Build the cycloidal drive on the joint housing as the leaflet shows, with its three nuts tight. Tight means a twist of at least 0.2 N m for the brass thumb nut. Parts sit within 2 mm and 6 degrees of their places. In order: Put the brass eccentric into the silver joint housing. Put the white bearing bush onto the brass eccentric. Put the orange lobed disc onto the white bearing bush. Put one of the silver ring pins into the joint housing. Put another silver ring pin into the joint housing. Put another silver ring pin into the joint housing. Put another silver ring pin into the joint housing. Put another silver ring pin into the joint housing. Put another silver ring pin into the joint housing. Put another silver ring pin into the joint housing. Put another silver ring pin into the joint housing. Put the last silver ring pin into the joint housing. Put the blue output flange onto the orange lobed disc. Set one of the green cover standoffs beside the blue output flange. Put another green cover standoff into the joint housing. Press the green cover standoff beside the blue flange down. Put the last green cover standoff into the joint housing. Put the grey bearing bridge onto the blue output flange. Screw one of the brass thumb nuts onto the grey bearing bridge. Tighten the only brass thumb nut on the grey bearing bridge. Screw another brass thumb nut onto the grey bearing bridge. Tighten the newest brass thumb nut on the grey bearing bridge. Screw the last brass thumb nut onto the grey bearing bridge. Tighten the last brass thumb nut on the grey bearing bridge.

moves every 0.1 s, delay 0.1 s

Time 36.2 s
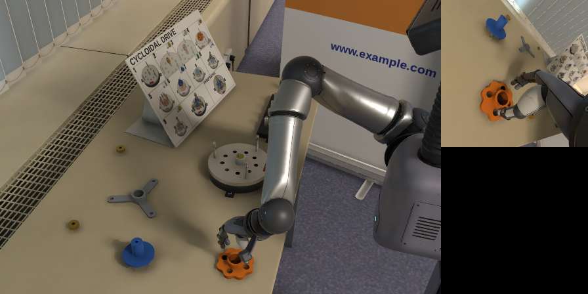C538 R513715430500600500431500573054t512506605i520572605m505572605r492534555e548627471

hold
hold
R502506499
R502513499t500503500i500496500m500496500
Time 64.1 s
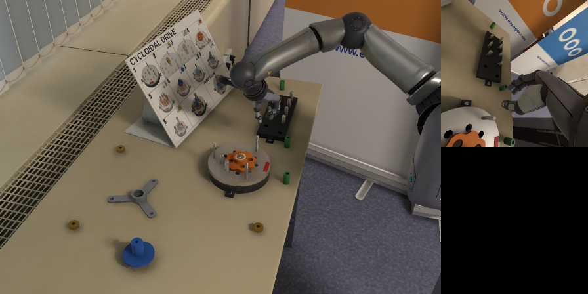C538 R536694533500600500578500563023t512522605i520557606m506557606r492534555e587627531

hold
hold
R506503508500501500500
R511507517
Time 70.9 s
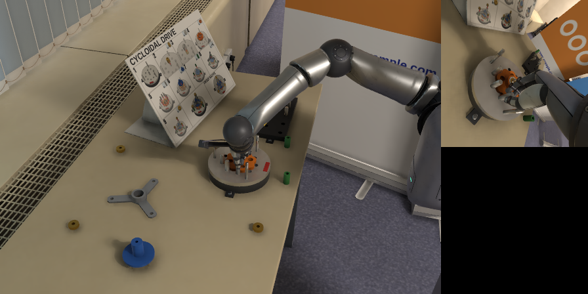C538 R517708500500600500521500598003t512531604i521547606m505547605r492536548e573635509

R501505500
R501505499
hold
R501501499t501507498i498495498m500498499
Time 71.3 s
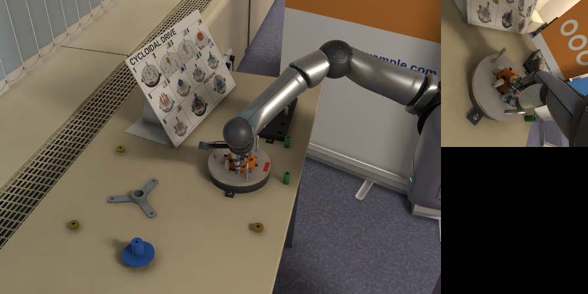C538 R517710501500600500521500598004t512531605i521547606m505547605r492536548e573636509

Rt500502499i499498499m500499499
R501497499t500499500i500501500m500501500
R500488499t500498500i500502500m500502500
R501478500500499500500t500497500i500503500m500504500
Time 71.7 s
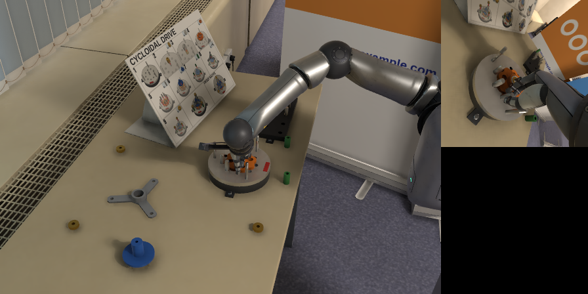C538 R517710501500600500521500598006t512529605i521548606m505548605r492536548e573636509

R502469504500498500500t500496500i500504500m500505500
R505466511500497500500t500495500i500507500m500506500r500499503
R509469523500494500500i500505499m500504500r500498505
R514476534500491500500t501498499r500498505
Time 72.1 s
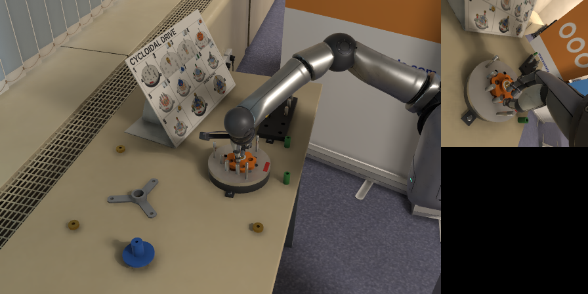C538 R517700503500600500518500598016t512525605i521553606m505553605r492535549e577629513

R518486547500488500500t501497499i499503499m500503500r500499505
R521494555500485500500
R523502559500484499500t500498500
R523506559500484500500
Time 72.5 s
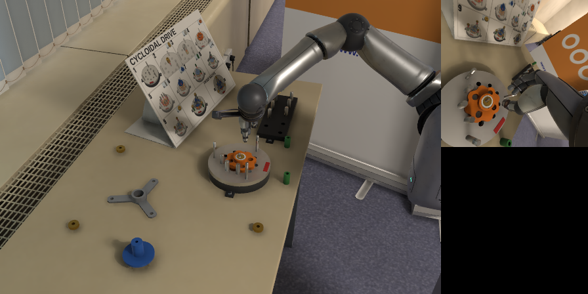C538 R523695520500600500503500600022t513522604i520557605m505557605r492533555e589623529

R523510559500484500500
R523512558500484500500
R523513558500484500500
R523514558500484500500
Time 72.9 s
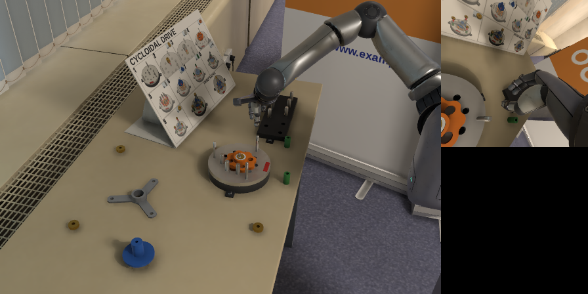C538 R532699542500600499483500598023t513522604i520557605m505557605r492533555e604625544

R522514558501484500500
R522514557501485500500
R520514553501486500500
R519515547500487500500r500500501
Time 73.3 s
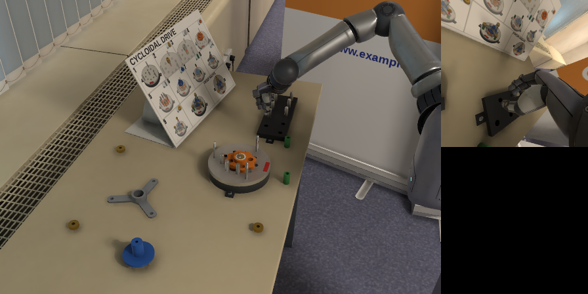C538 R539704563500600500464500593023t513522604i520557605m505557605r492533555e619631554

R514517535500490500500
R510518524500493500500
R505520513
R502520505
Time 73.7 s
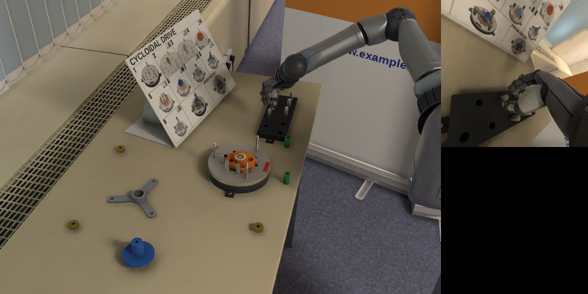C538 R544711576500600499453501588023t513521604i520557605m505557605r492533556e625636557

R500514500
R500506499
hold
hold
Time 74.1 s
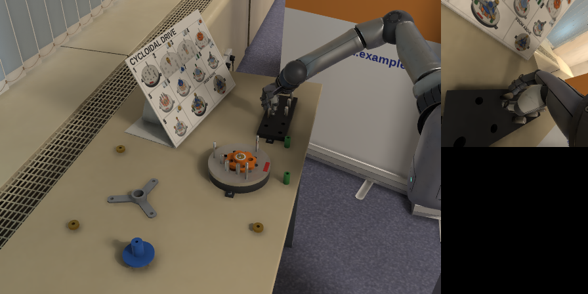C538 R544715576500600499452501588023t513521604i520557605m505557605r492533556e623637557

R501499498501500500500
Rt500504500i500498500m500496500
Rt500505500i500497500m500495500
hold
Rt500504500i500497500m500495500
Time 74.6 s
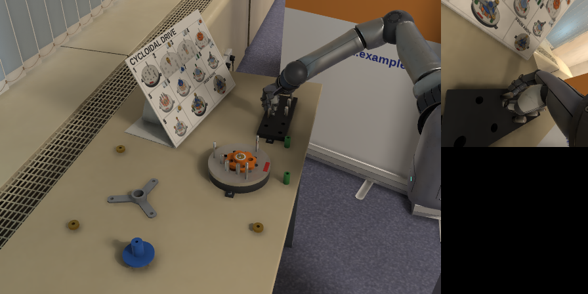C538 R544715576500600500452500588017t513525604i520555605m505553605r492533556e624637557

Rt500504500i500497500m500495500
Rt500504500i500497500m500495500
Rt500504500i500497500m500495500
Rt500504500i500497500m500495500
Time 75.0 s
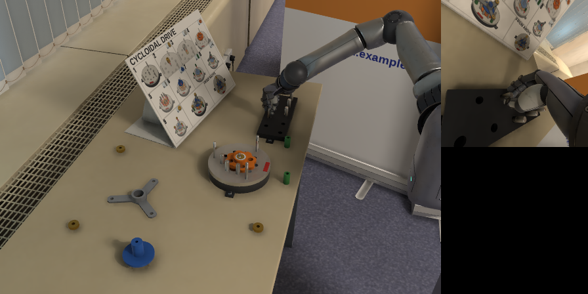C538 R544715576500600500452500588008t513529604i520552605m505548605r492533556e624637557

Ri500496500m500495500
Rt500501499i500501500m500499499
R500498499t500506498i500499499m500499498r500500499
R500489499t501509497i499498499m500498498r500500497
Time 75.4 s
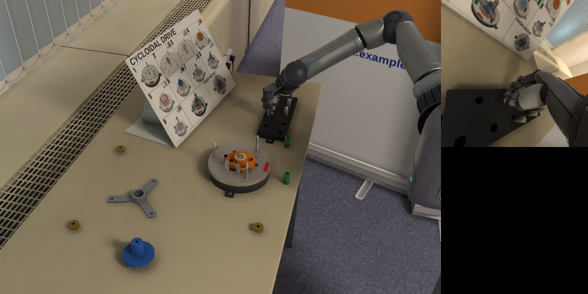C538 R544715576500600500452500588006t513530605i520551605m505545605r492533556e624637557

R500478497t500508498
R498467491t500506498i499496499
R496462482500499500500t500502499m501500500r500500498
R492462468500498500500r500500498e501486495
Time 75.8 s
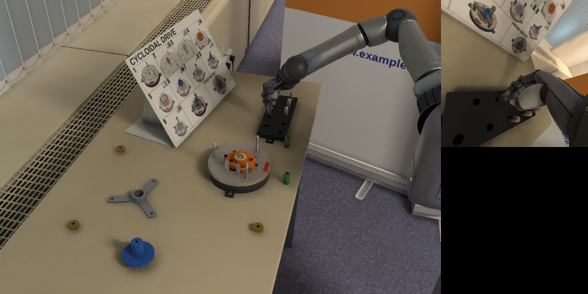C538 R544707575500600500452500588003t513533604i520552605m505544604r492533553e626633557

R488465455500497500500r500500498
R485470445500496500500t500504499r500501498
R484475440500496500500
R484480438500496500500
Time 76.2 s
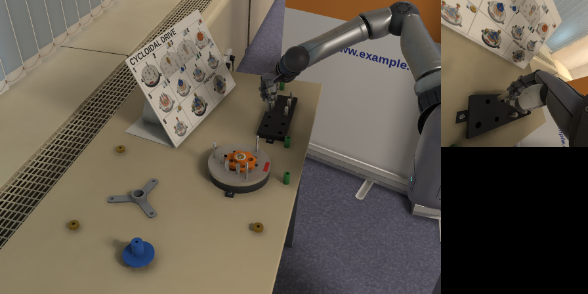C538 R540696559500600500449500586004t513531604i520551605m506544604r492534550e622626553

R484484437500496500500t501505499m499500500r500501499
R483486436500496500500t501506498i500496499m499499500
R483488435500496500500i499495499r500501498
R483492435500496500500t501506498
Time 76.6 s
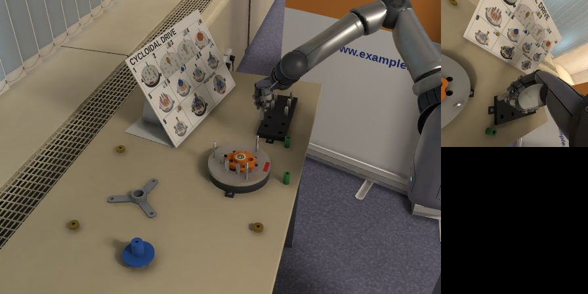C538 R534690537500600501445499584003t513532604i520552605m505544605r492535549e611619544

R483497435500496500500i499494498
R484504438499496500500
R485512443499496500500
R488522455499496500500
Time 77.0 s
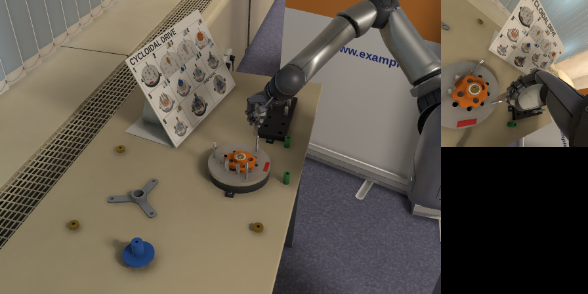C538 R528690514500600501441499581003t513532604i520551605m505544605r492536548e598616532

R492529467e472513482
R495530480
R498526490500499500500
R500516496t501503499i499495498m500501500
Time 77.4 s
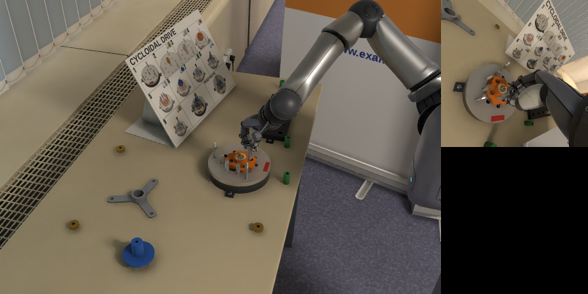C538 R525700503500600500439500579003t513532604i520551605m505544605r492536548e590620527

Rr500500501
Ri499495499m500501501
Rt502504499i499496499
hold
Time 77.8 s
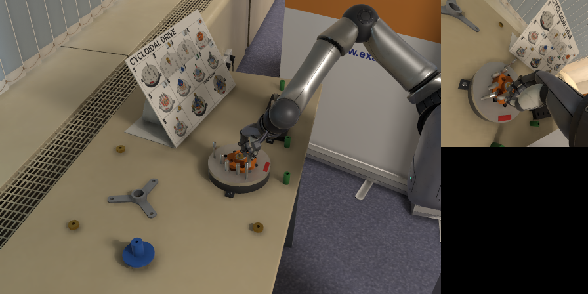C538 R525703503500600500438500579004t512532604i520551605m505545605r492536549e589621527

hold
R501501499m500498499
R502502500t501503499i500497499r500499501
R502505500
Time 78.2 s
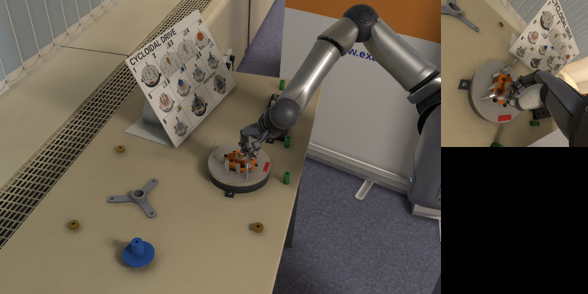C538 R525703503500600500438500579004t513531604i520551605m505544605r492536549e589621527

R501507500
R501508499t502504499i499496499r500500501
R501507499t502505499
R501506499
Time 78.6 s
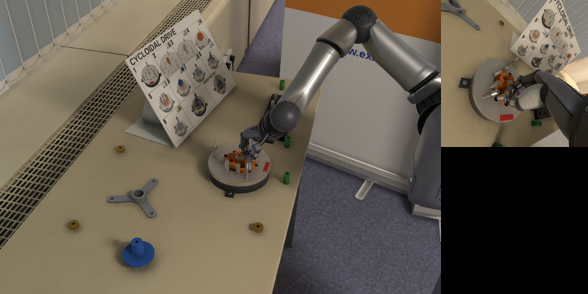C538 R525705503500600500438500579003t513531604i520551605m505543605r492535550e588622527

R500505499t501503499i499497499
R500504499
R500503499
Rt501504499i499496499
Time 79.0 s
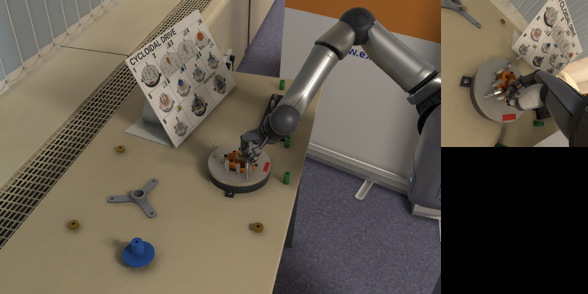C538 R525707503500600500438500579004t513531604i520551605m505543605r492535550e587623527

R501501499t501505499
Rr500500499
hold
hold
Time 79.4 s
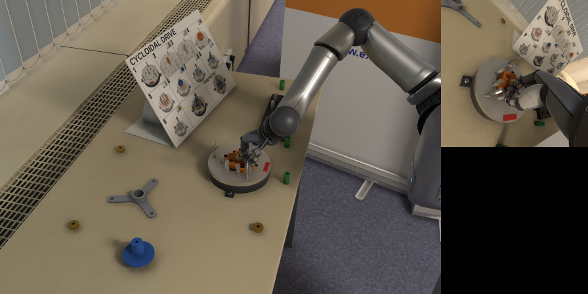C538 R525708503500600500438500579003t513532604i519551605m505543605r492535550e587623527

R500501499
R500503499
R500504499
R501505499
hold
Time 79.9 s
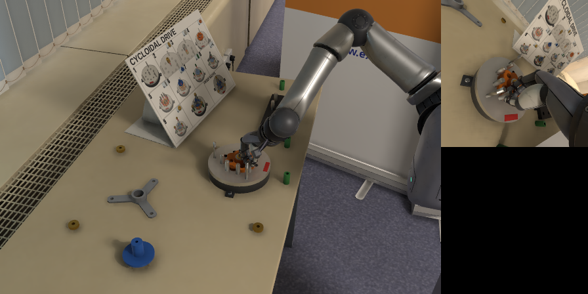C538 R525709503500600500438500579003t513532604i519551605m505543605r492535550e587624527

Rt500503499i500496499
Rt500501500i500499500
R500497499t500499500i500501500m500501500
R500489500t500498500i500502500m500503500
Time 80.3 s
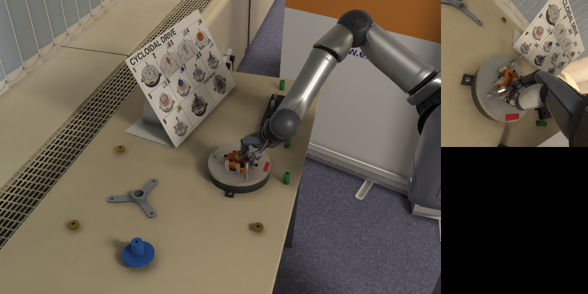C538 R525710503500600500438500579004t513531605i520552606m505543605r492535550e587624527

R500478501t500497500i500504500m500504500
R503470506500501500500t500495500i500505500m500505500
R507468513t500496500i500503500m500507501r500499503
R513472526500502500500t500493500i500504500m500510501r500499504
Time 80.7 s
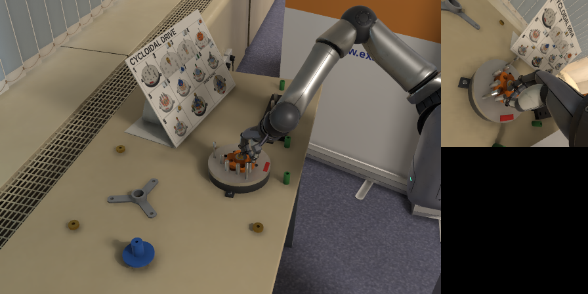C538 R525702504500600500439500579012t513527605i520556606m505548604r492535550e591620529

R518479538500503500500i500501500r500499505
R522488549500503500500
R525496555500504500500i500499500
R526502557500504500500r500500501
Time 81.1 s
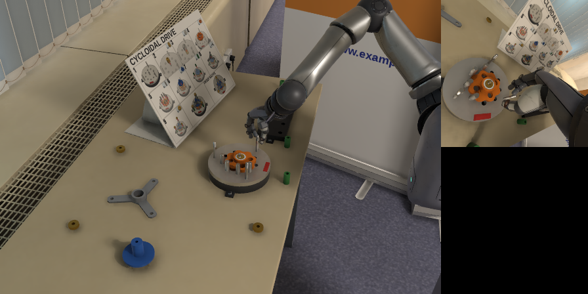C538 R532696519500600500441500581023t513522605i520558606m505556605r492534555e604618539

R526506558501504500500e541515533
R526510557501504500500
R526512557501504500500
R526513557500504500500
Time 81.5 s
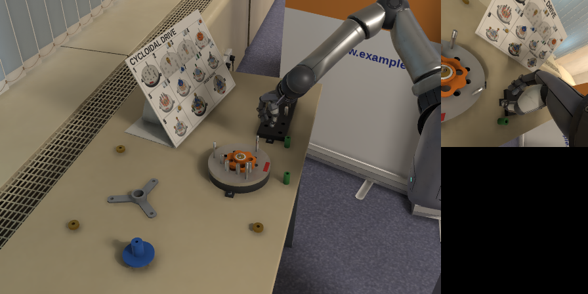C538 R541698540499600500445500584023t513522605i520557606m505557605r492534555e619624551

R526513557500504500500
R526513557501504499500
R525513556501504499500
R523513552501504500500e534529512
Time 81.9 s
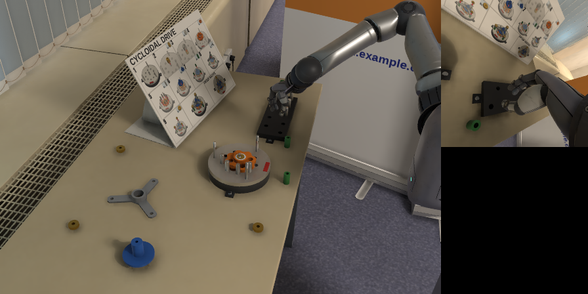C538 R550703561500600500449500586023t513521605i520557606m505557605r492534555e633633557

R521514545500503500500e530530510
R516516534500502500500
R511518524501502500500
R506520513
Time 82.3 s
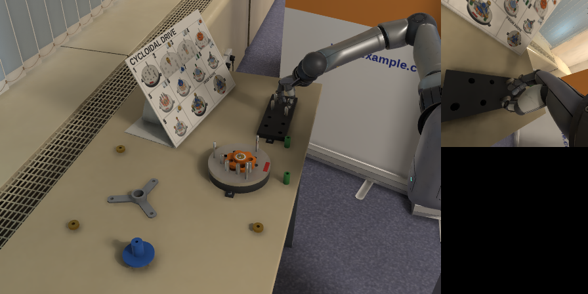C538 R557709576500600499452500588023t513521605i520557606m505557605r492534555e641642560

R502520505
R501514500
R500506499500500500500
hold
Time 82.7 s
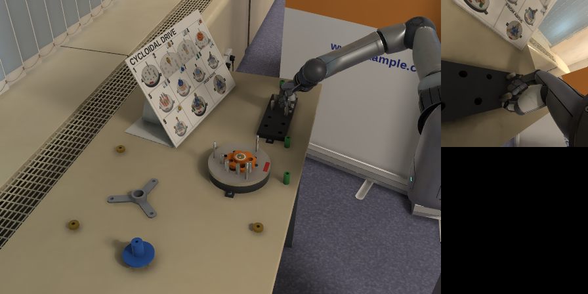C538 R558715579500600500453500588023t513521605i520557606m505557605r492534555e640643560

hold
R500499498
Rt500504500i500495500m500495500
Rt500505500i500494500
Rt500505500i500494500m500494500
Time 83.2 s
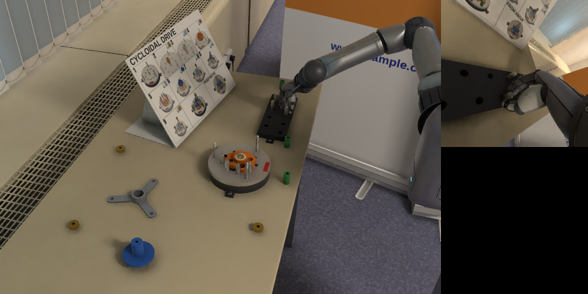C538 R558715579500600500453500588017t513524605i520554606m505553606r492534555e640643560

Rt500505500i500494500m500494500
Rt500504500i500494500m500494500
Rt500504500i500493500m500494500
Rt500505500i500493500m500494500
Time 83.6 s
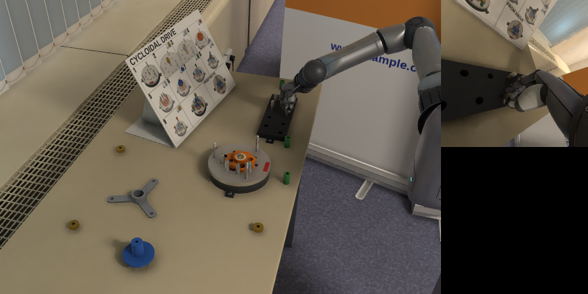C538 R558715579500600500453500588007t513528605i520548606m505547606r492534555e640643560

Rt500503499i500497499m500498499
Rt500508498i499497498m500498498r500500499
Rt501509496i498497497m500497497r500500497
Rt501509497i499499498m500498498
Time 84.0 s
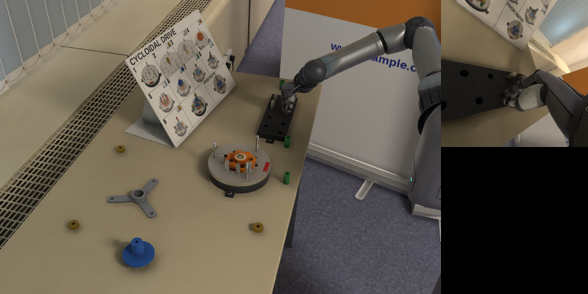C538 R558715579500600500453500588005t512528605i520545606m505546605r492534554e640643560

Rt501506498
R500497499r500500498
R500488499r500500498
R499479497
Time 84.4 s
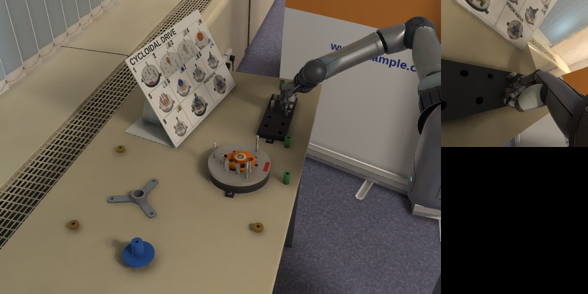C538 R558714579500600500453500588005t513529604i520547605m505547605r492534551e640643560

R497470492500501500500
R493467483500503499500r500501499
R487466470500505499500
R482469457500507500500r500501499
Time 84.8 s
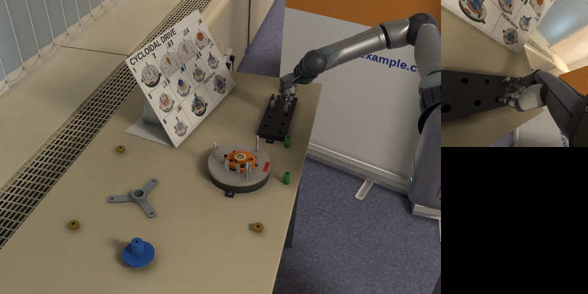C538 R556703574500600500456500590005t513529604i520547605m505547605r492534550e639637559

R478474447500509500500i499496499r500501499
R476478443500510500500t501506498m500496499
R476481441500511500500t501507498r500501499
R476483440500511500500m500496498r500501499
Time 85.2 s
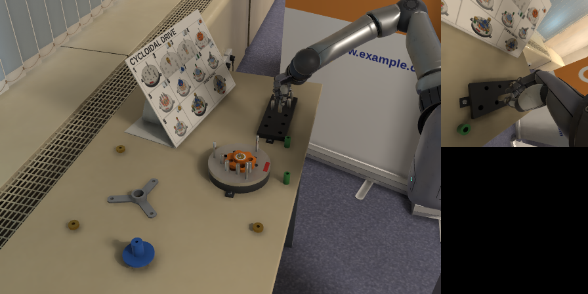C538 R548695555500600500467500594005t513530604i520546606m505547606r492535549e624624552

R476484439500510500500
R475485439499510500500r500500499e453483467
R475489438499510500500e453488465
R475494438499511500500e454493462
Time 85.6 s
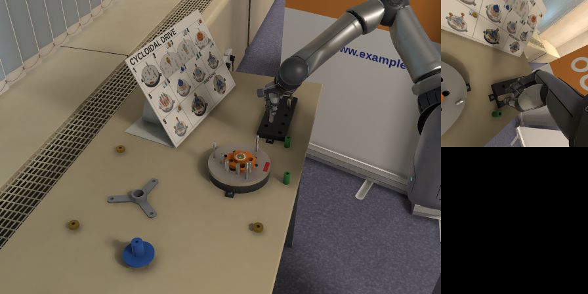C538 R539690533500600500480500598005t513530604i520547606m505547605r492536548e607617540

R477502441500510500500e455498461
R479510446500509500500
R483519457500507500500
R488527469500505500500
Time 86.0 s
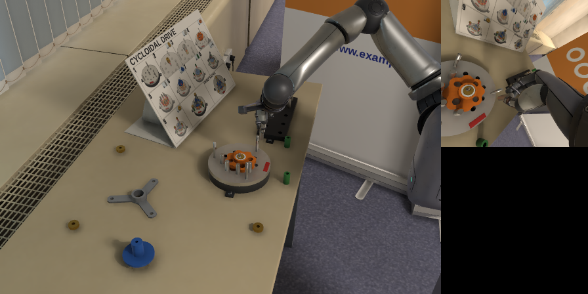C538 R531693514501600500492500600005t513530604i520547606m505547605r492536548e591617526

R493528482
R497525490
R500516496500501501500
hold
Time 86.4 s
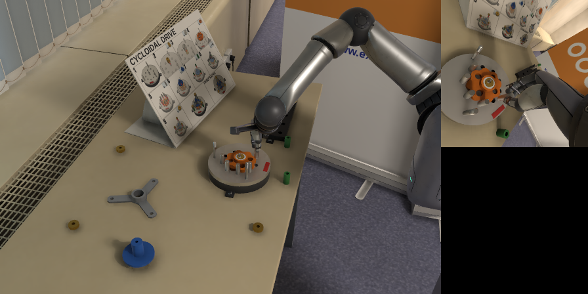C538 R529702509500600500494500600005t513530604i520547606m505547605r492536548e585622522

hold
hold
R500501499
R501502499
R501505499
